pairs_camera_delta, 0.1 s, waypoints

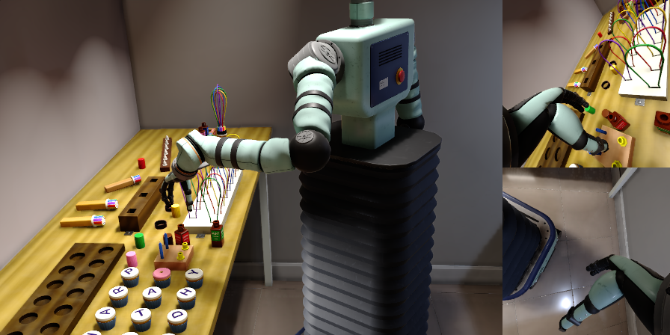R 525 233 2104, 41 86 -32, -28 45 85, 81, tips 13 -10 103, 18 89 104, 3 90 105. L -189 95 1445, 6 92 38, 75 21 -62, 63, tips 13 -1 104, 18 -77 106, 4 -77 105. Base. Camera 1588, -6 -93 -37

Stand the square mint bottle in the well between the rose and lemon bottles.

R: position x=+0 y=+0 z=+0 rotation rx=+0.6 ry=-0.2 rz=+0.6 thumb thumb_x=+0 thumb_y=+0 thumb_z=+0 index index_x=+0 index_y=+0 index_z=+0 middle middle_x=+0 middle_y=+0 middle_z=+0 | L: position x=+0 y=+0 z=+1 rotation rx=-0.5 ry=+0.3 rz=-0.6 grip=+1 thumb thumb_x=+0 thumb_y=+0 thumb_z=+0 index index_x=+0 index_y=+0 index_z=+0 middle middle_x=+0 middle_y=+0 middle_z=+0 | base forward=-12 left=+0 turn_left=+3.4
